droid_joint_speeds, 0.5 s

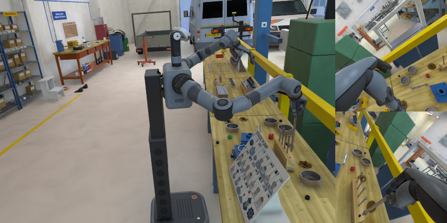R joints 43 67 -25 89 87 -65 -15, 666 -334 363, 7 5 -100, 80 59 9, 1, tips 16 39 123, 24 56 125, 6 58 124, -13 41 58. L joints 69 73 -34 123 75 -96 61, 546 182 543, 0 0 -100, -100 0 0, 96, tips 17 13 122, 29 -106 123, 6 -107 125, -18 -107 121. Torso joints 800. Base. Camera -37 -1557 933, 0 92 -38, 100 -3 -7

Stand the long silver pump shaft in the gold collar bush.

[-0.05, 0.03, 0.03, 0.10, 0.04, -0.01, -0.03, 1.00, 0.000, 0.000, 0.000, 0.000, 0.000, 0.000, 0.000, 0.000, 0.000, 0.000, 0.000, 0.000, 0.00, 0.00, 0.00, 0.00, 0.00, 0.00, 0.00, 0.00, 0.000, 0.000, 0.000, 0.000, 0.000, 0.000, 0.000, 0.000, 0.000, 0.000, 0.000, 0.000, 0.000, 0.000, 0.000, 0.000]
